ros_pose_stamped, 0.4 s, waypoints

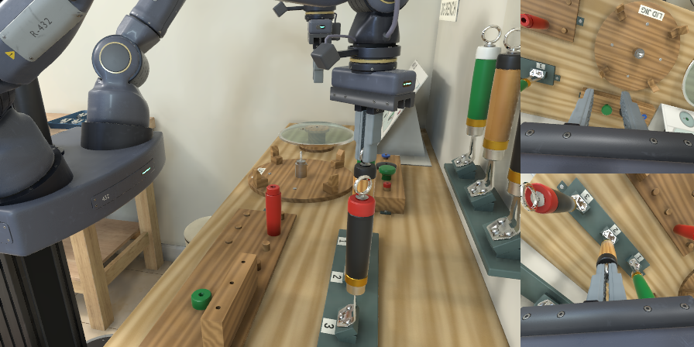R 632 -57 229, 0 -1 -100, -80 60 0, 4. L 510 291 291, 0 0 -100, -19 98 0, 37. Base. Camera 637 -640 421, -26 89 -37, 96 27 -3
right_pose: {position: {x: 0.6316, y: -0.0567, z: 0.2290}, orientation: {x: 0.445, y: -0.895, z: 0.002, w: 0.002}}
right_gripper: {position: 0.0037}
left_pose: {position: {x: 0.5102, y: 0.2910, z: 0.2910}, orientation: {x: 0.095, y: -0.996, z: -0.001, w: 0.001}}
left_gripper: {position: 0.0367}
base: {forward: 0.0000, left: 0.0000, turn_left: 0.000}

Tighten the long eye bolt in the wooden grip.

right_pose: {position: {x: 0.6321, y: -0.0570, z: 0.2293}, orientation: {x: 0.442, y: -0.897, z: 0.003, w: 0.001}}
right_gripper: {position: 0.0348}
left_pose: {position: {x: 0.5106, y: 0.2919, z: 0.2906}, orientation: {x: 0.098, y: -0.995, z: -0.001, w: 0.001}}
base: {forward: -0.0005, left: 0.0003, turn_left: 0.000}
